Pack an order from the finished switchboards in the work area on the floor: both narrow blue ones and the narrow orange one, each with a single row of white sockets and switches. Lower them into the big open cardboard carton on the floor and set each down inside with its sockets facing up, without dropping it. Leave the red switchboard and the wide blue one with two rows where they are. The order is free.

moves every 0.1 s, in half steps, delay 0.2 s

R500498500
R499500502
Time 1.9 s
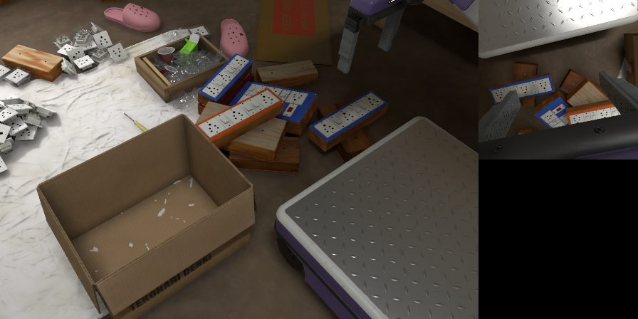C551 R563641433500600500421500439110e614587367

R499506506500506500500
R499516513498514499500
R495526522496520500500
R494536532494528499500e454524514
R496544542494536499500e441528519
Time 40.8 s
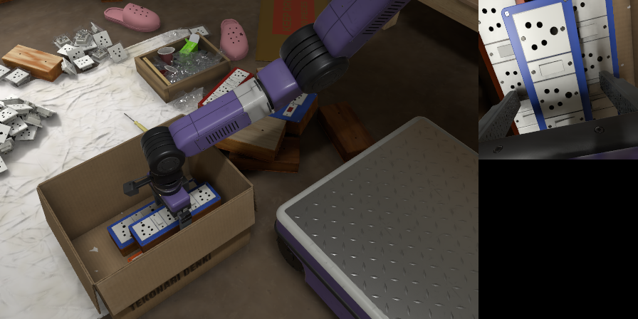C551 R460733394497600504439494579110e536630418

R501412498
R498402499
R498400499500500500500e507500514
R494400499500500504500
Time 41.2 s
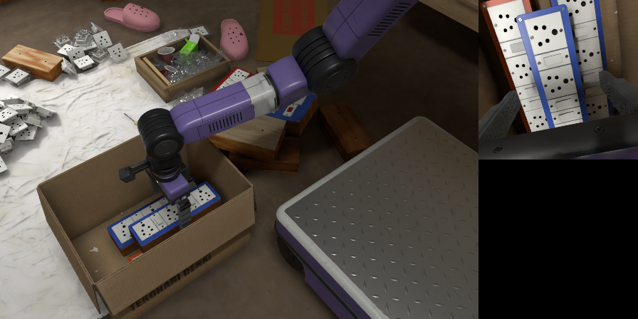C551 R460716394496600504439494579110e542632420

R490400498499500506500
R489398495499500506500
R486398496499500506500
R485402493499500506500e479490512
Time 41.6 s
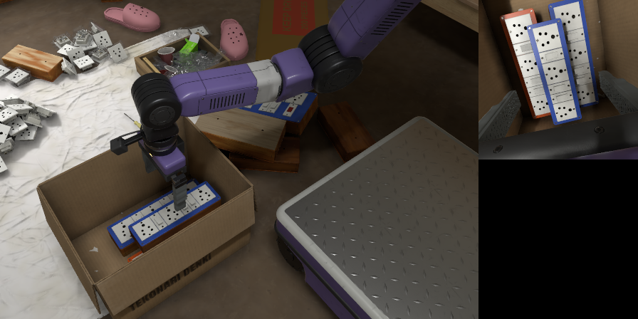C551 R459694393492600504439492579110e543632422

R487410494499500506500e478488514
R491430496499500506500e482490510
R495452498
R498478499
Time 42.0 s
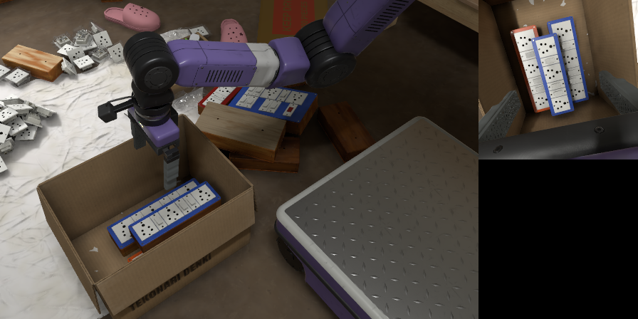C551 R456674392487599503440489579110e539630425

hold
R500498500
hold
hold
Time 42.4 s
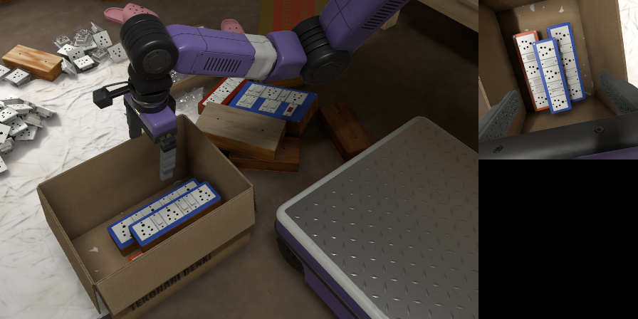C551 R456671392486599503440489579110e538629425

hold
hold
hold
hold
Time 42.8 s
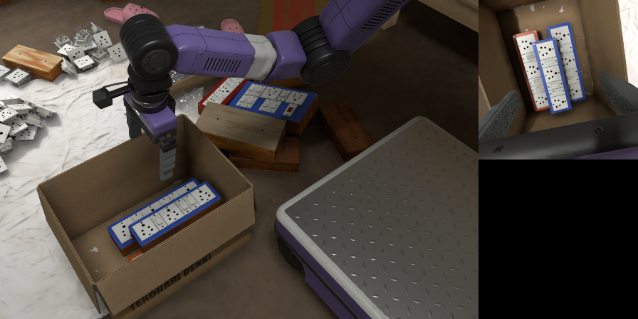C551 R456671392486599503440489579110e538629425

hold
hold
hold
hold
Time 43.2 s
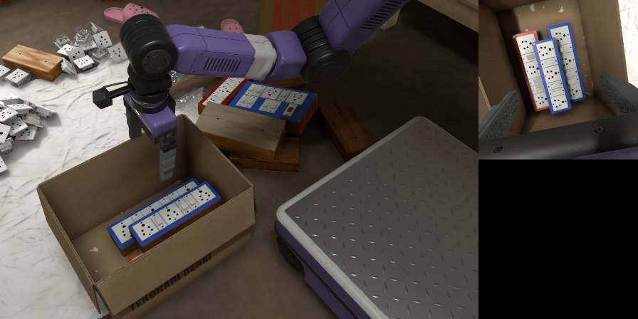C551 R456671392486599503440489579110e538629425

done
